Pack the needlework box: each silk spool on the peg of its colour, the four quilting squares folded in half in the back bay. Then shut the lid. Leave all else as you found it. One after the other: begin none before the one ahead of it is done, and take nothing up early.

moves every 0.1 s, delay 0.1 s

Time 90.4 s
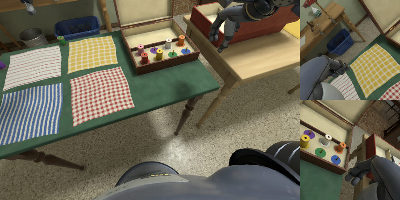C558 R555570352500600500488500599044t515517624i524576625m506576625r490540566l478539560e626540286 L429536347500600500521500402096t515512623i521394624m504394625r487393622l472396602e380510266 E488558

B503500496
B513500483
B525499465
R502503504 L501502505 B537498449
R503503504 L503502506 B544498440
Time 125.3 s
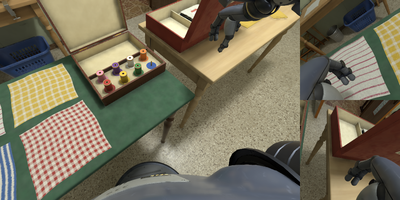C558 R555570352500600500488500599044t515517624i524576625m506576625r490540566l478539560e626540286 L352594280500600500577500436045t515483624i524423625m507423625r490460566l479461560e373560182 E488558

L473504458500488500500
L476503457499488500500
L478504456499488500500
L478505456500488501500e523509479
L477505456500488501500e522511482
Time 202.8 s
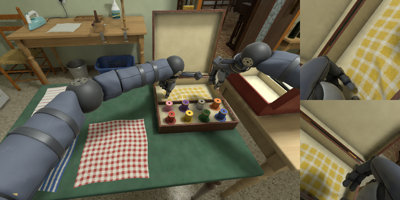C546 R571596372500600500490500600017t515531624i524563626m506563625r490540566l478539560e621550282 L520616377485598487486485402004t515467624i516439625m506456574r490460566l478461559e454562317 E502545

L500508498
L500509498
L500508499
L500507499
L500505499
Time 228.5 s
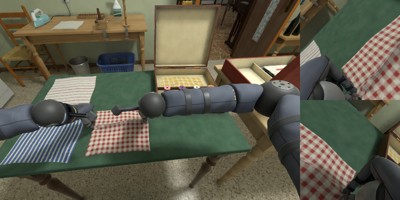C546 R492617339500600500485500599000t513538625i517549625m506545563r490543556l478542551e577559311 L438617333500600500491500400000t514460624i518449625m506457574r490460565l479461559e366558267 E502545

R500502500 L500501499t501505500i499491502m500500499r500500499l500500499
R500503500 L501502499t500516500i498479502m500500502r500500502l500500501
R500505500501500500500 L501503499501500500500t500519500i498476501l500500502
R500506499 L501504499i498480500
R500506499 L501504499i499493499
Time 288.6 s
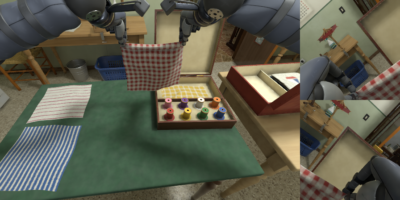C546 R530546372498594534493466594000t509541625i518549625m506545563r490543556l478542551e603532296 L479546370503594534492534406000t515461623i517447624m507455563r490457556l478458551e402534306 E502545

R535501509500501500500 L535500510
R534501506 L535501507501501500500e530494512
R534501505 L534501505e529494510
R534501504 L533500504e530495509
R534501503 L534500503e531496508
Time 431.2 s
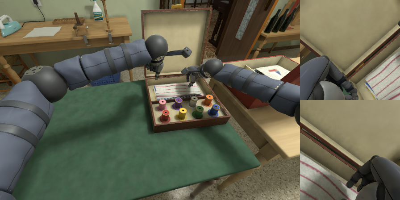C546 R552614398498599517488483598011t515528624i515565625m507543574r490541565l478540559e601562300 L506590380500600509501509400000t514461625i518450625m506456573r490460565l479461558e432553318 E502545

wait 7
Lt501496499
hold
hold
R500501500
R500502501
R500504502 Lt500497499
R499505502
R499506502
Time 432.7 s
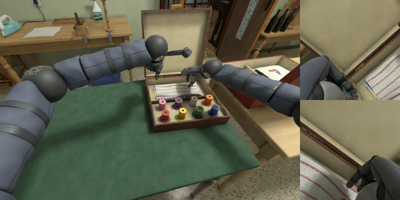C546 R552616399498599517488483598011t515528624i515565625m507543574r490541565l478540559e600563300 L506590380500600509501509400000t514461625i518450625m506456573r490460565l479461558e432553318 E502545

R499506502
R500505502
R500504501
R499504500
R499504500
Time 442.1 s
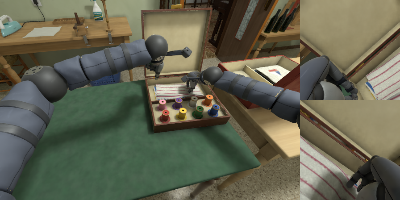C546 R552620394498599517489483598011t515528624i515565625m507543574r490541565l478540559e603565298 L506589380500600509501509400000t514462624i518451625m506456568r490459561l479460555e432553318 E502545

R501494501 Li500498500
R501492500t500501500 Li500498500
R500491500 Li500498500
R500491500 Li500498500
R500490500 Li500498500
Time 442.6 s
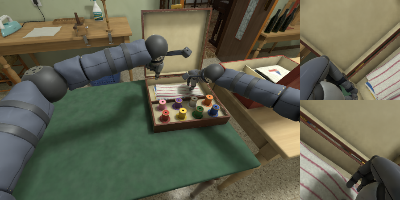C546 R552616395498599517489483598011t515528624i515565625m507543574r490541565l478540559e603563298 L506589380500600509501509400000t514462624i519451625m506456568r490459561l479460555e432553318 E502545

R501488499 Li500498500
R502486498 Li500498500
R503485498499500500500 Li500498500
R503484498 Li500498500
R504483498499501500500 Li500498500
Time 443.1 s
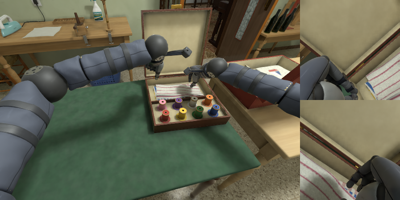C546 R553609394498599517488483598011t515528624i515565625m507543574r490541565l478540559e605559297 L506589380500600509501509400000t514462624i519451625m506456568r490459561l479460555e432553318 E502545

R504484497 Li500498500
R503483497499500500500 Li500498500
R503483498 Li500498500
R503484498499500500500 Li500498500
R503485498 Li500498500
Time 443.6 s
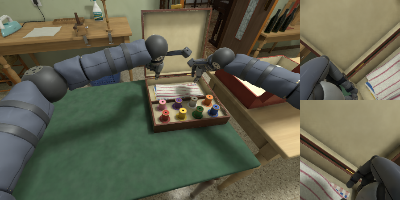C546 R555600393498599515489485598011t515528624i515565625m507543574r490541565l478540559e607555296 L506589380500600509501509400000t514462624i519451625m506456568r490459561l479460555e432553318 E502545

R503488499 Li500498500
R502492499499500500500 Li500498500
R501496499e501494499 Li500498500
Li500498500
Li500498500
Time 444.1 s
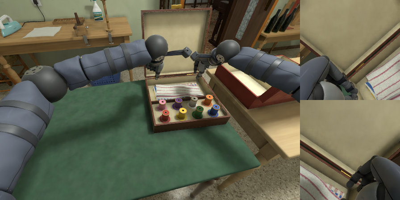C546 R556596392498599514489486598011t515528624i515565625m507543574r490541565l478540559e607553296 L506590380500600509501509400000t514462624i519451625m506456568r490459561l479460555e432553318 E502545

Li500498500
Li500498500
R500498500 L500498500i500498500
R500495500 L500495500i500498500
R499491500e500491500 L500491500i500498500e500492500
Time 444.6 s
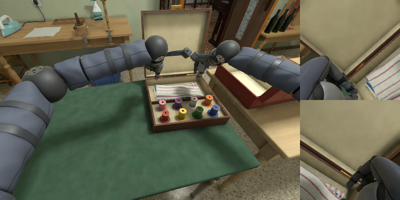C546 R556595392498599514489486598011t515528624i515565625m507543574r490541565l478540559e607553296 L506589380500600509501509400000t514462624i519451625m506456568r490459561l479460555e433553318 E502545

R500488500e500486500 L500488500i500498500e500487500
R500483500e500483500 L499484500i500498500e500484500
R500480499e500481500 L499481499i500498500e499481500
R500477499e500479500 L500477499i500498500e500479500
R500475500e500478500 L500475500i500498500e500478500
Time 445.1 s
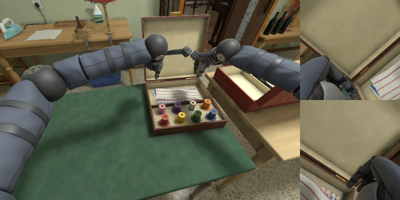C546 R556595392498599514489486598011t515528624i515565625m507543574r490541565l478540559e607552296 L506588380500600509501509400000t514462624i519451625m506456568r490459561l479460555e432552318 E502545

R500478500e500479500 L500478500i500498500e500479500
R500481500e500481500 L500481500i500498500e500481500
R500483500e500483500 L500482500i500498500e500483500
R500485500e500485500 L500484500i500498500e499484499
R500483500e500483500 L500483500i500498500e500483500
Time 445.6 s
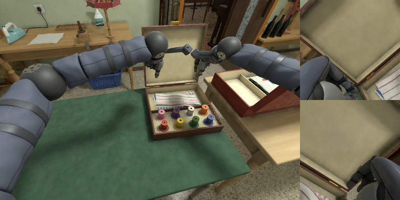C546 R556594392498599514489486598011t515528624i515565625m507543574r490541565l478540559e607552296 L506587380500600509501509400000t514462624i519451625m506456568r490459561l479460555e433552318 E502545

R500481500e500481500 L500482500i500498500e500482500
R499481500e500482500 L500482499i500498500e500482500
R499483499e500483500 L500483499i500498500e500483500
R500483499e500483500 L500483500i500498500e500483500
R501484500e500484500 L500483500i500498500e499484499
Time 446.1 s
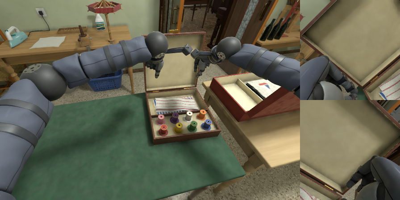C546 R556593392498599514489486598011t515528624i515565625m507543574r490541565l478540559e607551296 L506587380500600509501509400000t514462624i519451625m506456568r490459561l479460555e433552318 E502545

R500481500e500481500 L500481500i500498500e500481500
R499478500e500478500 L500478500i500498500e500479500
R499480500e500480500 L500480500i500498500e500481500
R500484500e500484500 L500484499e499483499
R500482500e500482500 L500482500e499481500
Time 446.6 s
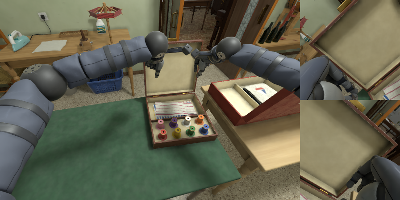C546 R556594392498599514489486598011t515528624i515565625m507543574r490541565l478540559e607552296 L506588380500600509501509400000t514462624i519451625m506456568r490459561l479460555e433552318 E502545

R500481500e500481500 L500482500e499481499
R500480499e500480500 L500480500e500481500
R500479499e500480500 L500478500e500480500
R500481500e500482500 L499481500e499481499
R500480500e500480500 L499481499e499481500
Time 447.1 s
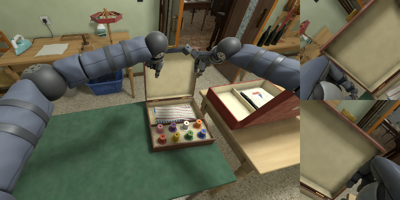C546 R556594392498599514489486598011t515528624i515565625m507543574r490541565l478540559e607552296 L506587380500600509501509400000t514462624i519451625m506456568r490459561l479460555e433552318 E502545

R500480500e500480500 L500481500e500480500
R500480500e500481500 L500480500e500481500
R500483500e500483500 L500482500e500483500
R500484500e500484500 L500484500e500484500
R500485499e500485500 L500485500e499484499
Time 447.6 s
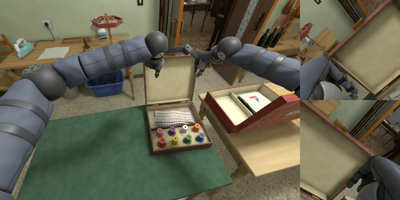C546 R556593392498599514489486598011t515528624i515565625m507543574r490541565l478540559e607551296 L506587380500600509501509400000t514462624i519451625m506456568r490459561l479460555e433552318 E502545

R500482500e500481500 L500482500e500482500
R500478500e500478500 L500478499e500479500
R500477499e500478500 L500478499i500497500e500478500
R500480499e500479500 L500480499i500497500e499479500
R500484500e500482500 L500484500i500498500e499482499
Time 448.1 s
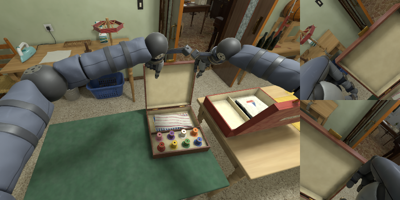C546 R556594392498599514489486598011t515528624i515565625m507543574r490541565l478540559e607552296 L506588380500600509501509400000t514461624i519450625m506456568r490459561l479460555e433552318 E502545

R500488500e500485500 L500488501i500498500e500485500
R500492500e500490500 L500492501i500498500e500490500
Li500498500
Li500498500
Li500498500
Li500498500
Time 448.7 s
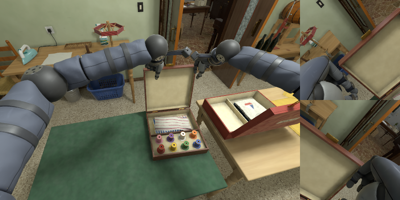C546 R556595392498599514489486598011t515528624i515565625m507543574r490541565l478540559e607552296 L506589380500600509501509400000t514461624i519451625m506456568r490459561l479460555e432553318 E502545

Li500498500
Li500498500
R501499499 Li500498500 B500500501
R502499499 L498499500i500498500 B500500503
R503499499 L497499500i500498500 B500500505
R503500499 L495499500500499500500i500498500 B500500508
R505500498500501500500 L494500500i500498500 B500500510
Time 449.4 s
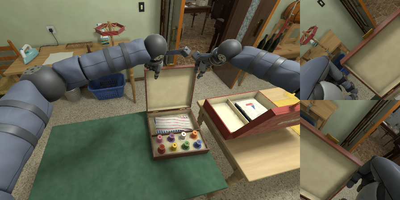C546 R558595392498599514489486598011t515528624i515565625m507543574r490541565l478540559e608552295 L505589380500600509501509400000t514461624i519451625m506456568r490459561l479460555e431553318 E502545

R507500497500502500500 L493500500500499500500i500498500 B500500512
R511499496500502500500 L494500500500499500500i500498500 B500500513
R514499494500502500500 L495499499i500498500 B500500515
R516500493500503500500 L496499499500499500500i500498500 B500500517
R518500493500503500500 L495500500i500498500 B500500519
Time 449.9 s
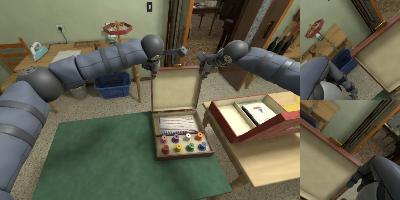C546 R564595389499599514493486599011t515528624i515565625m507543574r490541565l478540559e612552291 L502589380500600509503509400000t514461624i519451625m506456568r490459561l479460555e429553318 E502545

R519500492500503500500 L495500500500499500500i500498500 B500500520
R521499491500504500500 L496500500i500498500 B500500521
R522499490500504500500 L497499500i500498500 B500500522
R524500489500504500500 L497499500500499500500i500498500 B500500522
R525500488500504500500 L497500499i500498500 B500500523
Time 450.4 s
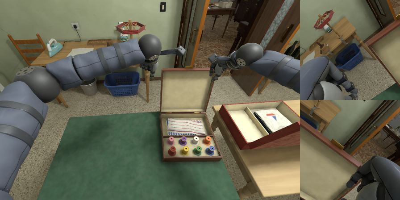C546 R576595384500599514500486599011t515528624i515565625m507543574r490541565l478540559e619552284 L500589380500600509505509400000t514461624i519451625m506456568r490459561l479460555e428553317 E502545

R526499487500505500500 L498500499i500498500 B500500524
R526499486500505500500 L498500500i500498500 B500500524
R526500486499504499500 Li500498500 B500500523
R526500485499504500500 Li500498500 B500500523
R526500485500505500500 Li500498500 B500500523
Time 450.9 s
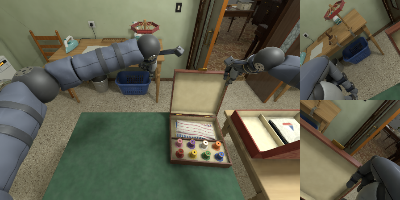C546 R591595377501599514509486599011t515528624i515565625m507543574r490541565l478540559e626552274 L500589380500600509505509401000t514461624i519451625m506456568r490459561l479460555e427553317 E502545

R526500484500505500500 L501500499i500498500 B500500522
R525500484500505500500 L502499499i500498500 B500500521
R523500484500504500500 L503499500i500498500 B500500520
R522500485500504500500 L503500500i500498500 B500500519
R521500486500504500500 L503500500500501500500i500498500 B500500517
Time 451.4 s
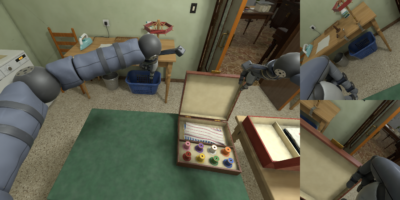C546 R604595368502599514517486597011t515528624i515565625m507543574r490541565l478540559e631552263 L501589380500600509505509401000t514461624i519451625m506456568r490459561l479460555e428553317 E502545

R519500486500504500500 L503500500i500498500 B500500515
R517499486499503500500 L504500500i500498500 B500500514
R516499487499503500500 L504500499500501500500i500498500 B500500512
R514500489500503500500 L504500499i500498500 B500500510
R512500491 L505499500500501500500i500498500 B500500507
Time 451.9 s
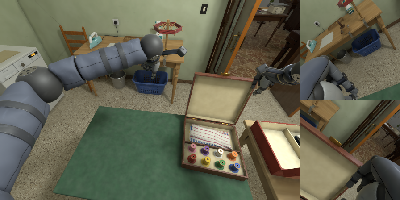C546 R613595361503599514524486596011t515528624i515565625m507543574r490541565l478540559e634552255 L503589380500600509503509400000t514461624i519451625m506456568r490459561l479460555e430553318 E502545

R510500492500502500500 L506499500i500498500 B500500505
R508500493 L506500500500501500500i500498500 B500500503
R506500495500501500500 L505500500i500498500
R504500496500501500500 L505500499500501500500i500498500
R503500497 L504500499i500498500
